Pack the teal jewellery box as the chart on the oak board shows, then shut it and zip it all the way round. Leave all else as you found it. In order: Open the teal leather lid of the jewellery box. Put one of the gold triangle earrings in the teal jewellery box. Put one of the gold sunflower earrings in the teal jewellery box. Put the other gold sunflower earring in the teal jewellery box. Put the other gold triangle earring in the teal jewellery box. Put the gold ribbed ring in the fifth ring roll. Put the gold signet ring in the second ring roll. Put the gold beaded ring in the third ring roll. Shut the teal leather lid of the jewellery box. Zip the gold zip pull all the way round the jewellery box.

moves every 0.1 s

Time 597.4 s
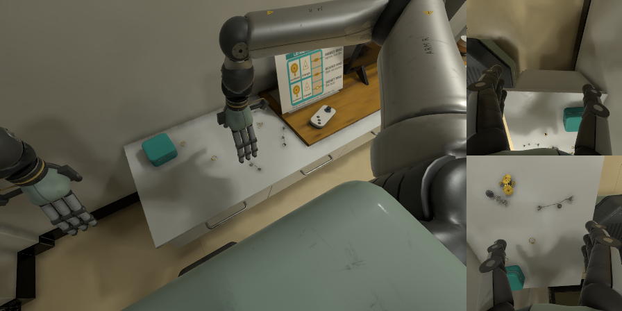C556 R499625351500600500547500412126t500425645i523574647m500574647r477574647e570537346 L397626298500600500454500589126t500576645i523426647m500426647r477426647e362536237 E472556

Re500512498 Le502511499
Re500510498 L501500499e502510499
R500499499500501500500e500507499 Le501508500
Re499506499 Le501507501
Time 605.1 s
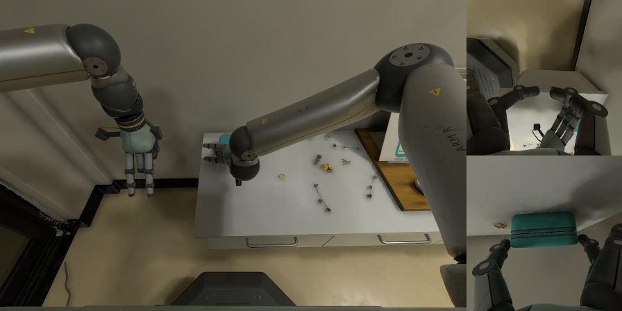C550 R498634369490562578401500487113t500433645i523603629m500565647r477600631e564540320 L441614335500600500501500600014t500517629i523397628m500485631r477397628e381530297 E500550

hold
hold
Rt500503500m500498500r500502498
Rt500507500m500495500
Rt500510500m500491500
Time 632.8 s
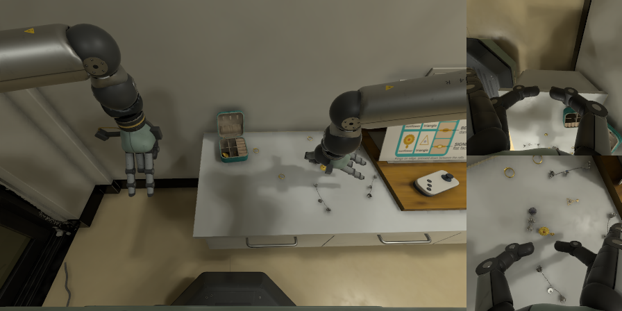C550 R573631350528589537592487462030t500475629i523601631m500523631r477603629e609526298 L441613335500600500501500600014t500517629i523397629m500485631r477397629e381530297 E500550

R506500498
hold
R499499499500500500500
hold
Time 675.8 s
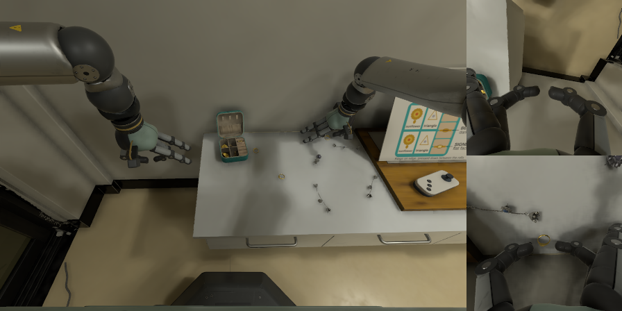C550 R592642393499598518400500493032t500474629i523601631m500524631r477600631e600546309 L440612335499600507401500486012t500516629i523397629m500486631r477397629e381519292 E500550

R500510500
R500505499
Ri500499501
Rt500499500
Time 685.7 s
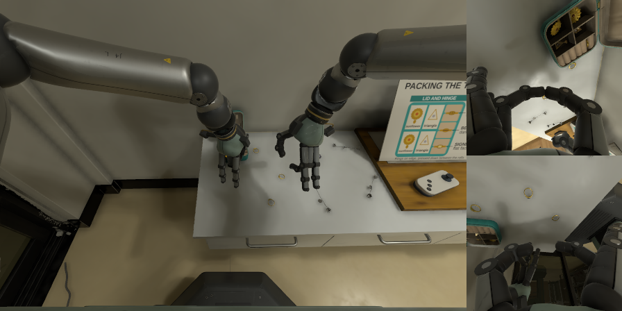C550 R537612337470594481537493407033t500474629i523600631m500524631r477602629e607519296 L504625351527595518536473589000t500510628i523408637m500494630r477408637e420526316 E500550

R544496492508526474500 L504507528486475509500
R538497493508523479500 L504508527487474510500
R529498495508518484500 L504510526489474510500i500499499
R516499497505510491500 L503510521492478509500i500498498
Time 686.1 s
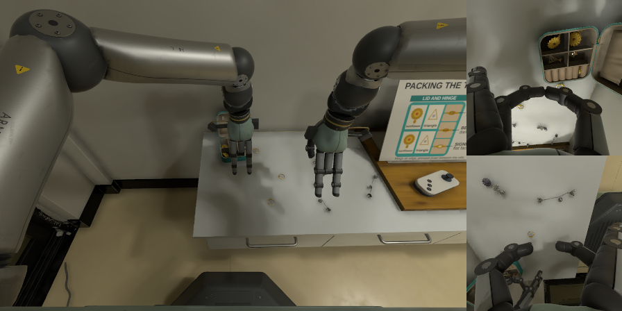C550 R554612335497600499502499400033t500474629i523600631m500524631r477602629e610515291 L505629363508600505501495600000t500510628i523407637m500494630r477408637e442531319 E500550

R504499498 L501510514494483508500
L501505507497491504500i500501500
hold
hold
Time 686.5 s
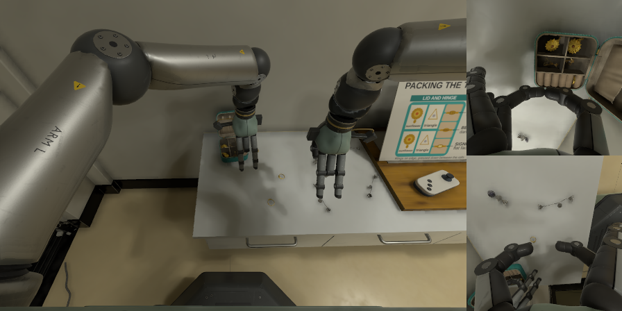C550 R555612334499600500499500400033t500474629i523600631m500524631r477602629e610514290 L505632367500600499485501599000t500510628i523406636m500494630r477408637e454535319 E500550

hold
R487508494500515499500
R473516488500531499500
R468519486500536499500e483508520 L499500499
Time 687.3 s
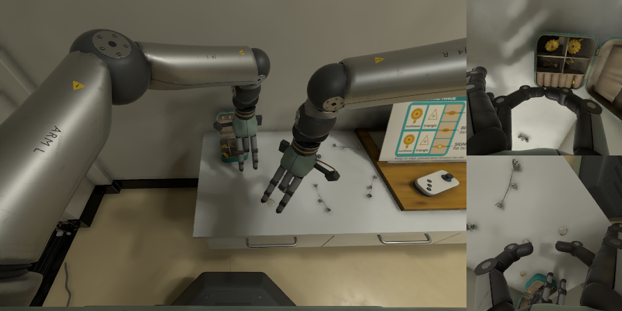C550 R538623327501600500434500425033t500474629i523600631m500524631r477602629e599521303 L505632367500600500486500599000t500510628i523408637m500494630r477408637e454535319 E500550

R471520486500536500500
R476518489500531500500e480514516
R482516492500524500500e484512512
R491508496501513500500e492507506
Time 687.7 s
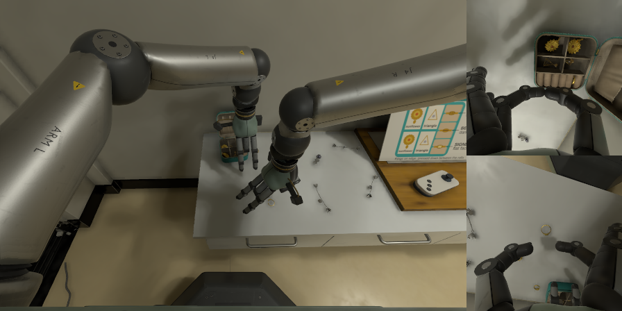C550 R526632322501600500405501469033t500474629i523600631m500524631r477602629e590527310 L505632367500600500486500599000t500510628i523408637m500494630r477408637e454535319 E500550

R497502498e499504502
Re501500500
hold
hold
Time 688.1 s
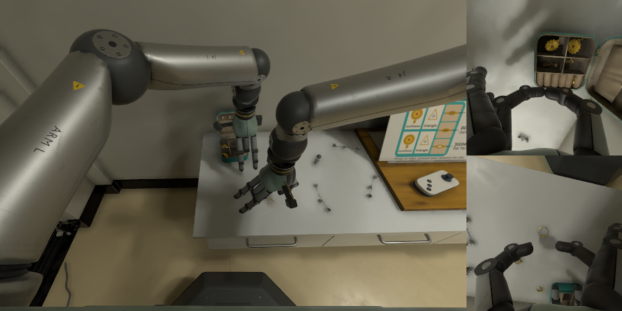C550 R525633321501600500404501472033t500474629i523600631m500524631r477602629e589528311 L505632367500600500486500599000t500510628i523408637m500494630r477408637e454535319 E500550

R501510500499496501500
R501521500499493501500
R501524499500495500500
R500520499
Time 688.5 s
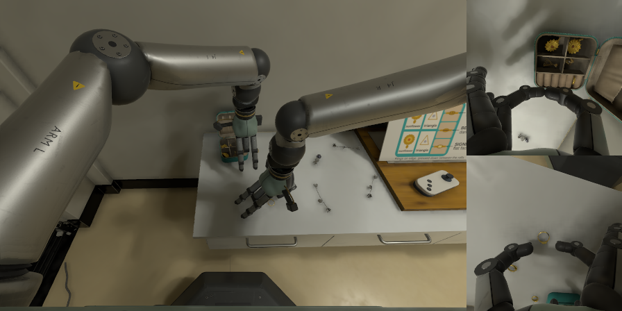C550 R526639321500600499406500466033t500474629i523600631m500524631r477602629e589532312 L505632367500600500486500599000t500510628i523408637m500494630r477408637e454535319 E500550

R500514499
R500510499
R500505500
Ri500502498
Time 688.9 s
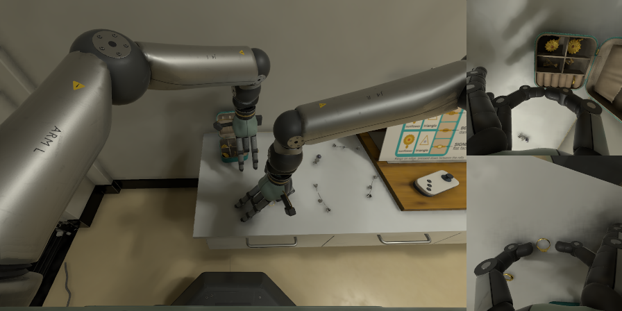C550 R526645321500600500406500466032t500474628i523601631m500524630r477602629e589536313 L505632367500600500486500599000t500510628i523408637m500494630r477408637e454535319 E500550

R500502500500500500500
Ri500502498
Rm500501502
R500501500t500499502i500503497
R500500500t500501501m500500501
Rt500505501i500502498m500496501
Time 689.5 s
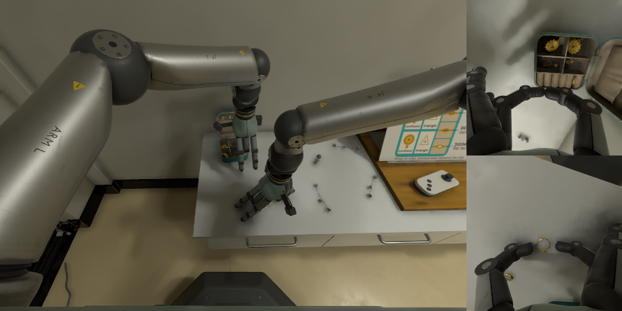C550 R526645322500600499406499465032t500474628i523601631m500524630r477602629e589536313 L505632367500600500486500599000t500510628i523408637m500494630r477408637e454536319 E500550

hold
Rm500496501
Rt500503500m500496500
Rm500495500
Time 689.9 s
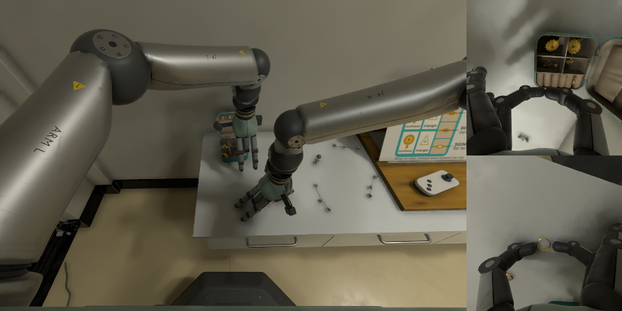C550 R526645322500600500406500465023t500479629i523601631m500519630r477602629e589536313 L505632367500600500486500599000t500510628i523408637m500494630r477408637e454535319 E500550

Rt500502500
Rt500503501m500496501
Rm500496501
Rt500503501m500496501
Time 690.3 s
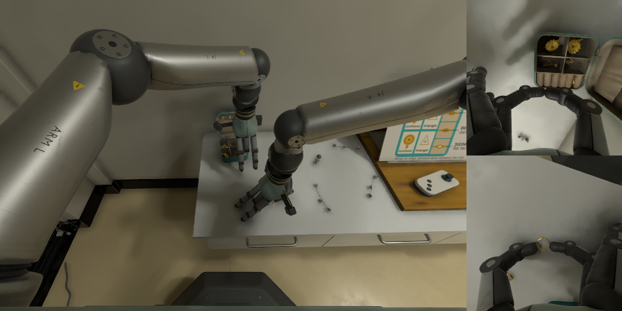C550 R526645322500600500406500465016t500481629i523600631m500515631r477602629e589536313 L505632367500600500486500599000t500510628i523408637m500494630r477408637e454535319 E500550

Rt500499500m500499500
Rt500501499i500501499m500498498r500499501
Ri500499501r500497503
Rt500502499i500497502m500497499r500496504
R500500499i500497503r500495504
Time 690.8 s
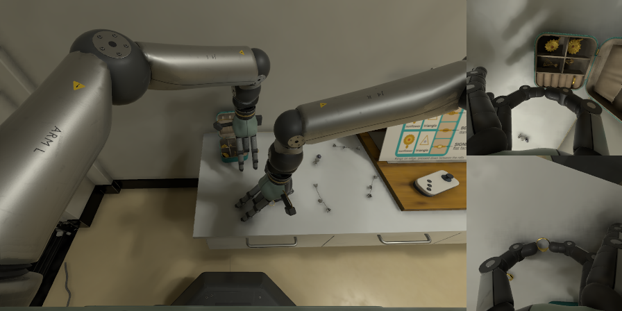C550 R526645322500600500406499465016t500481628i523600631m500514630r477601631e589536313 L505632367500600500486500599000t500510628i523408637m500494630r477408637e454535319 E500550

hold
Ri500494504
Ri500496503 L499498497501501500500r500499499
R501497499i500496503r500498502 L495492488504510496500t500501500i500497498m500499500r500497498e469498504
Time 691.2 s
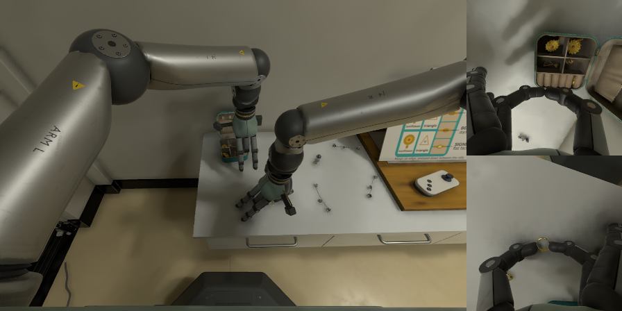C550 R526645322499600499406499465015t500481629i523598633m500514630r477598633e590536313 L505632367500600500486500599000t500510628i523408637m500494630r477408637e453535319 E500550

R501494499i500494505 L491485478508519492500t500504500i500494496m500495500r500493495e440499505
R499490500 L488480473511524490500t500506501i500492494m500492501r500491493e431496500
R499483500 L489477468513528489500i500493494r500492494
R499479500499496501500i500500499e504485495 L489476465515530489500i500495496m500495501
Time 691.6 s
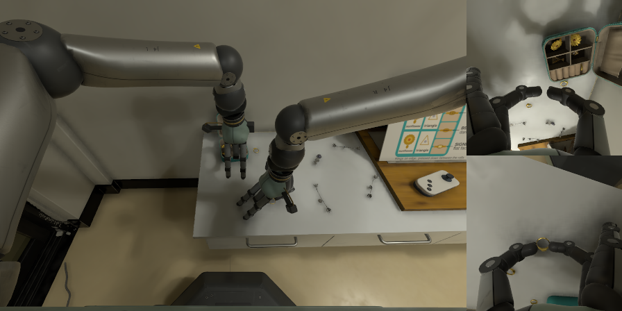C550 R526640321500600500406500466015t500481629i523593637m500514630r477596635e590533312 L502624356516598513519484597008t500514629i523401632m500488630r477400631e425532319 E500550

R496480502496484507500e513489491 L488476462517530490500t500502500
R493483505494474512500e518496490 L488478461519530491500
R491486507495470515500i500498501e518501491 L490479461521529493500
R488488509496469517500e514502493 L491481463522527494500
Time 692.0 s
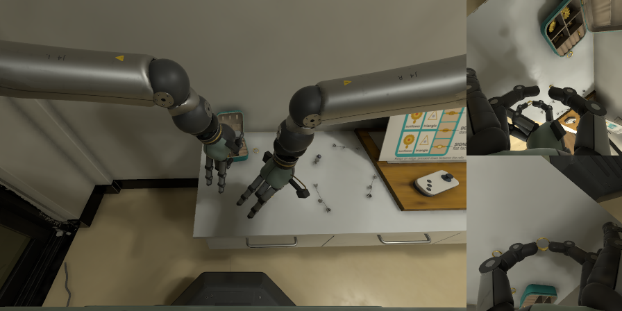C550 R523633323486599491424483437015t500481629i523593636m500514630r477596635e597530308 L498614340538588528554454571012t500515629i523397629m500486631r477397629e400529310 E500550

R488489509497469518500 L495488468519522496500
R487490509499470518500 L500498479514516497500
R487491509501471519500 L507509494507508498500
R487491509502471520500 L510515503
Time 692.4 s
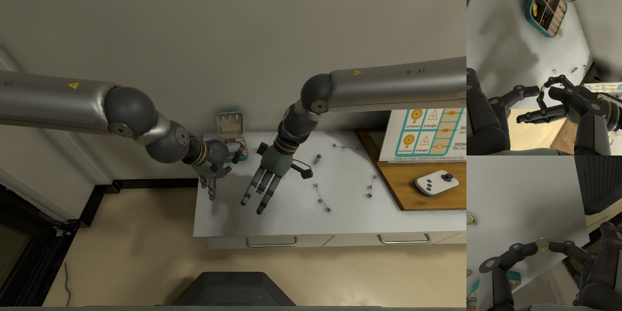C550 R518629327470593479460468414015t500481629i523591638m500514630r477596635e600532307 L497612331550579535565439545012t500516629i523398629m500486631r477397629e390533305 E500550

R487491509503472522500 L507510503
R487492508504473523500 L502502501500500500500
R486492508506474523500e496507504
R486492509508475524500e496507504
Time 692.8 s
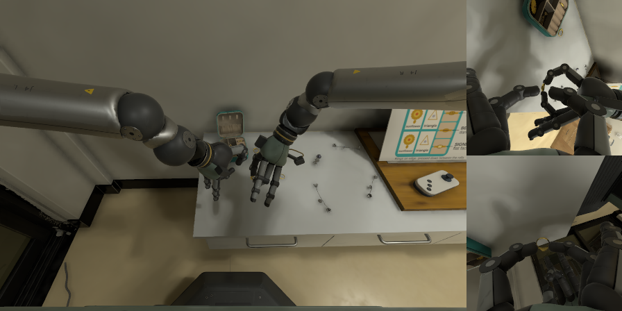C550 R511625331450580466516469406015t500481629i523591638m500514630r477596635e600535307 L499615332551579535565438544012t500516629i523398629m500486631r477397629e392535307 E500550

R486492509509476525500e495510505
R487493508509479525500e495512505
R489494507508483521500
R492496505506488516500
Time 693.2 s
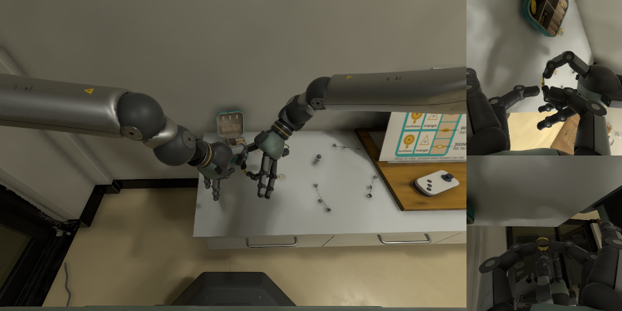C550 R505622334438566457549490414015t500481629i523591638m500514630r477596635e598538309 L499615332551579535565438544012t500516629i523398629m500486631r477397629e392535307 E500550

R495498502503494508500
R499499500501499502500
hold
R500499499
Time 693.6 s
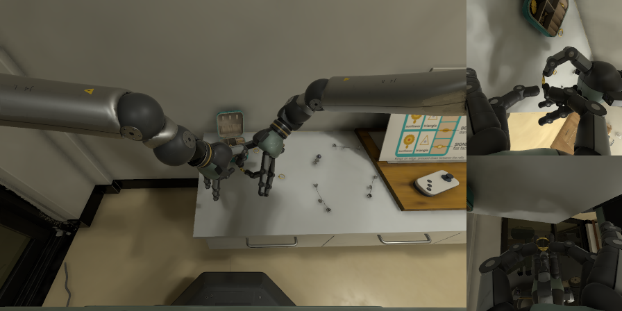C550 R504621335435561455557500418015t500481629i523591638m500514630r477596635e598540310 L499615332551579535565438544012t500516629i523398629m500486631r477397629e392535307 E500550

L500501499
L502505499
L504509500
L505509502
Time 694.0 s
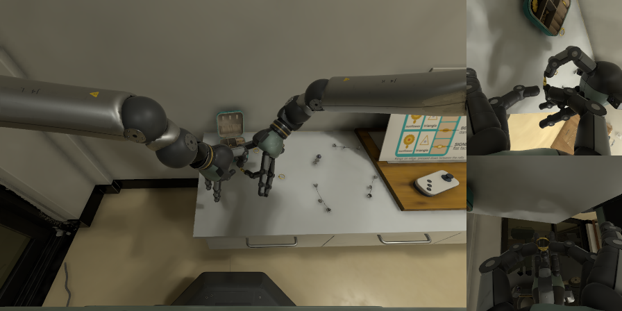C550 R504621335435561455556499417015t500481629i523591638m500514630r477596635e598540310 L500617332551579535565438544012t500516629i523398629m500486631r477397629e393537308 E500550

L505508503
L506508504
L505507503
hold
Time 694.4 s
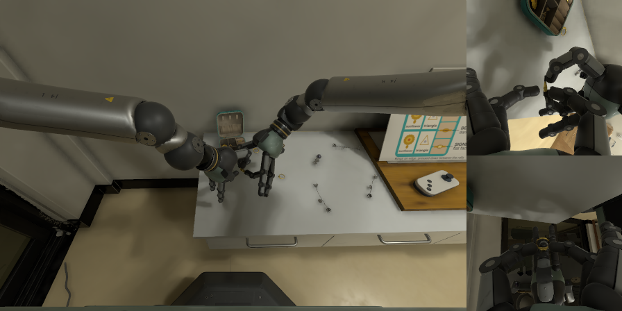C550 R504621335435561455556499417015t500481629i523591638m500514630r477596635e598540310 L502621334551579535565438544012t500516629i523398629m500486631r477397629e395539310 E500550

L500500500
Lt500499500m500501500
Lt500495500m500505500
hold
Lt500495500m500505500
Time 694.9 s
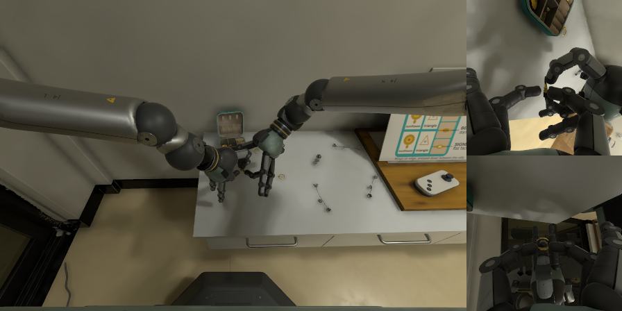C550 R504621335435561455556499417015t500481629i523591638m500514630r477596635e598540310 L503621334551579535565438544006t500513629i523398629m500489631r477397629e395540310 E500550

Lt500496500m500505500
Lt500496500m500505500
Lm500505500
Lt500500499m500503498r500501500
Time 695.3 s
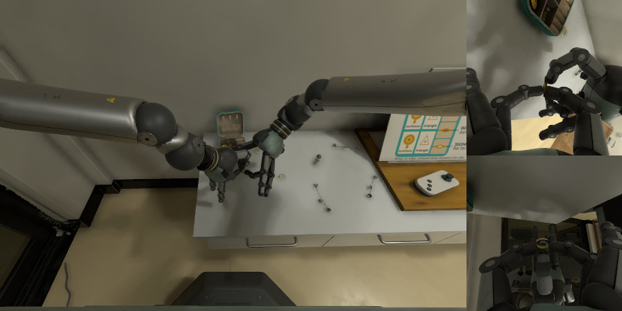C550 R504621335435561455556499417015t500481629i523591638m500514630r477596635e598540310 L503621334551579535565438544000t500510629i523398629m500492632r477397629e395540310 E500550

Lt500500498i500504503m500504496r500503503
Li500506505r500506505
Lt500497498i500506505m500505497r500506505
Li500506505
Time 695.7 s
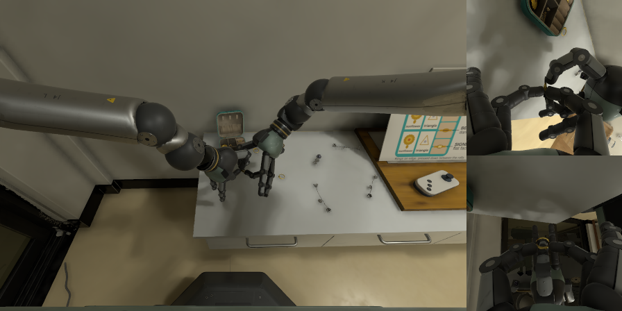C550 R504621335435561455556499417015t500481629i523591638m500514630r477596635e598540310 L503621334551579535565438544001t500511629i523402633m500493631r477402633e395540310 E500550

Rt500501500m500499500 Li500506504r500505503
Rt500499500m500501500 Lt500497499i500504503r500505503
hold
Rm500501500 Li500502501r500502502
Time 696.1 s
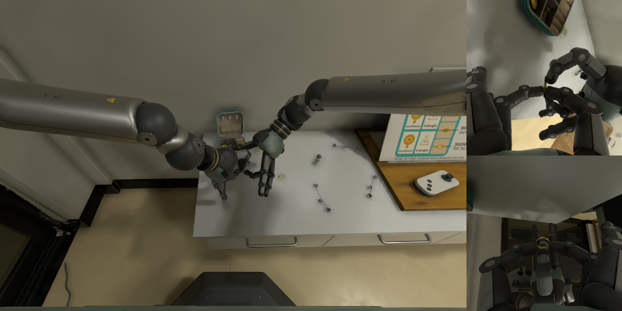C550 R504621335435561455556499417016t500481629i523591638m500514630r477596635e598540310 L503621334551579535565438544000t500511629i523407637m500493631r477408637e395540310 E500550

Rt500498500m500502500
Rt500497500i500505497m500505500r500503498
Rt500498500i500508494r500505496
Ri500509494
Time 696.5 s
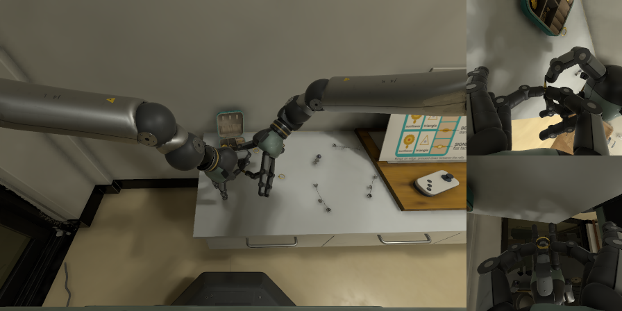C550 R504621335435561455556499417022t500478629i523594636m500518630r477597634e598540310 L503621334551579535565438544000t500511630i523410638m500493631r477409638e395540310 E500550

Ri500507494
Ri500505496r500503497
hold
Rr500502498
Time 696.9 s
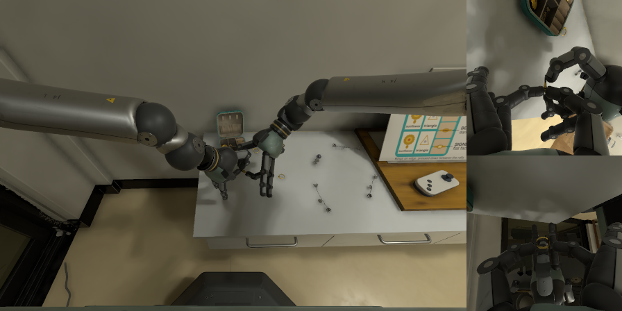C550 R504621335435561455556499417024t500478628i523600632m500520630r477600631e598540310 L503621334551579535565438544000t500511630i523410638m500493631r477409638e395540310 E500550

Ri500504497r500504496
Rr500504496
Ri500502498
hold
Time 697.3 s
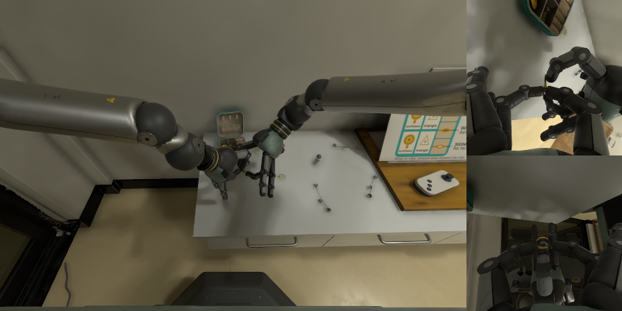C550 R504621335435561455556499417024t500478629i523602629m500520630r477599632e598540310 L503621334551579535565438544000t500511630i523410638m500493631r477409638e395540310 E500550

R500499500m500501500 Lm500504499
R506493504t500496500m500505500
R515485509
R531482509502505489500 L501501508494494501500t500497498i500499500r500500499
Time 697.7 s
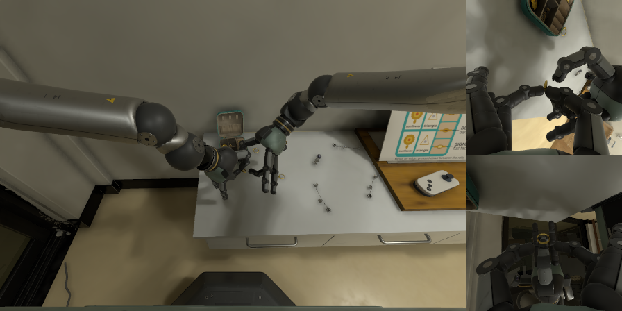C550 R507618337435561455556500417029t500476629i523603629m500523630r477599632e599538309 L503621334551579535565438544000t500511630i523410638m500493632r477409638e395540310 E500550

R547484503504511474500 L503502520485485503500i500499499r500499499
R555487497507515467500 L505503526481479504500i500499499
R559491493509518465500e514465476 L504504527480477505500m500504497
R559493491510520466500e515477478 L503504528481476506500
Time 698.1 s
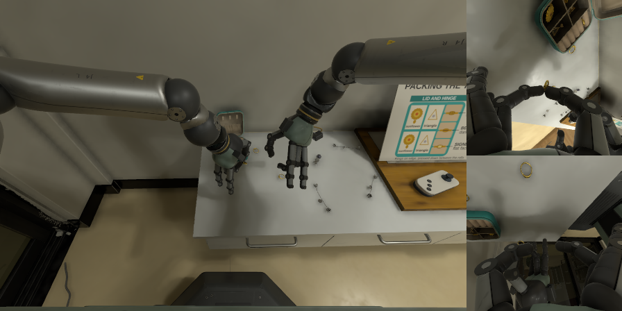C550 R530613338460588474534488407033t500474628i523603629m500524631r477599632e605521299 L504624344537589526551457574000t500510629i523409637m500493632r477408637e407537315 E500550

R559494490512521467500e513483481 L504504528483475507500
R552496490512519471500 L504506527485475508500
R542497492511515477500 L504507527485475509500
R526498495508510486500 L503508527487474509500
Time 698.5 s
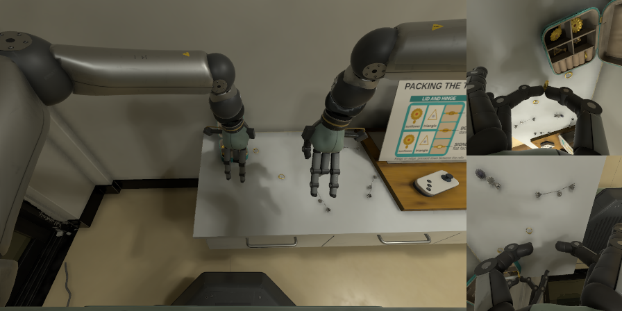C550 R550612335491599495505495400033t500474629i523603629m500524631r477599632e610515291 L505627355521597515526480594000t500510629i523408637m500492632r477408637e426536320 E500550

R510499498 L503510526488474510500e559502503
L503511521490477510500e560501499
L503510516494482508500e553502496
R499499499500500499500 L501506509497488505500
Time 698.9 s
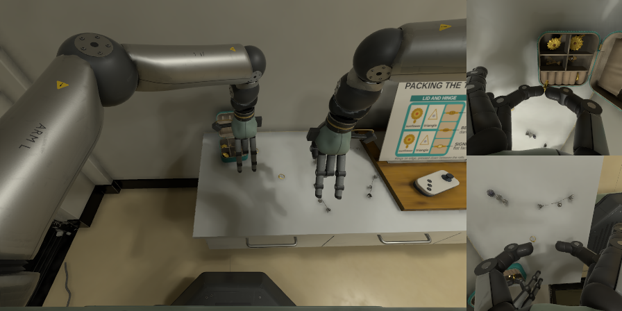C550 R555612334499600500499500400033t500474629i523603629m500524631r477599632e610514290 L506632366502600501490500599000t500510629i523408637m500492632r477408637e450537320 E500550

hold
L499499500
hold
hold
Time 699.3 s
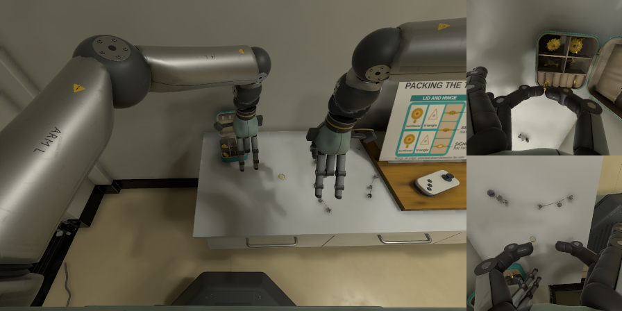C550 R555612334500600500499500400033t500474629i523603629m500524631r477599632e610514291 L506632367500600500485500599000t500510629i523408637m500492632r477408637e453537319 E500550

L499503499
L500507498
L500509497
L500507498
